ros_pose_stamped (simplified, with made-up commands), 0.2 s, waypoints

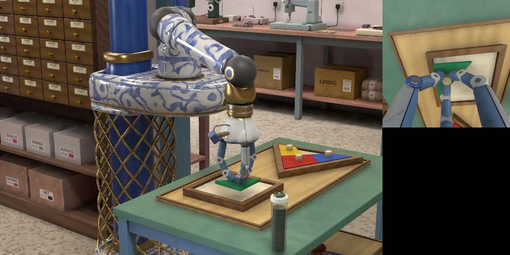R 551 -376 75, 0 -1 -100, -81 58 0, 12, tips 0 -12 147, 12 7 146, -14 8 146. Base. Camera 1363 -1556 578, -61 75 -26, 78 63 -1
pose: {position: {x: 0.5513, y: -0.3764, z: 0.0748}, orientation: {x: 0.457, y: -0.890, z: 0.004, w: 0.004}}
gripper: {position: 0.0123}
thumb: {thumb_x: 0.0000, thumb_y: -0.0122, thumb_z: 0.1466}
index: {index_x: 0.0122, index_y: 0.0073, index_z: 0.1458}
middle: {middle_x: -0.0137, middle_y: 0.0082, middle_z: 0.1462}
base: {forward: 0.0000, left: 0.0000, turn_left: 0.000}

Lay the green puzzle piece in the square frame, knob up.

pose: {position: {x: 0.5529, y: -0.3773, z: 0.0720}, orientation: {x: 0.459, y: -0.889, z: 0.004, w: 0.004}}
gripper: {position: 0.0000}
thumb: {thumb_x: 0.0000, thumb_y: -0.0005, thumb_z: 0.1411}
index: {index_x: -0.0020, index_y: -0.0005, index_z: 0.1377}
middle: {middle_x: 0.0014, middle_y: -0.0015, middle_z: 0.1372}
base: {forward: -0.0001, left: 0.0001, turn_left: 0.000}
